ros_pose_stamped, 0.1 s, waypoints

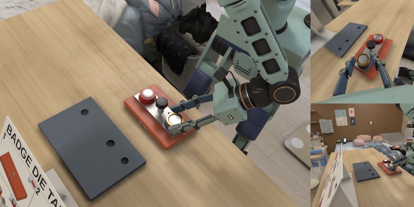R 415 -1 69, 42 -63 -65, -83 -55 0, 56. Camera 863 232 751, -51 -36 -78, -65 75 8
pose: {position: {x: 0.4152, y: -0.0007, z: 0.0693}, orientation: {x: 0.800, y: -0.431, z: 0.369, w: 0.196}}
gripper: {position: 0.0561}

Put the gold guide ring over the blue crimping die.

pose: {position: {x: 0.4152, y: -0.0007, z: 0.0793}, orientation: {x: 0.800, y: -0.431, z: 0.369, w: 0.196}}
gripper: {position: 0.0621}
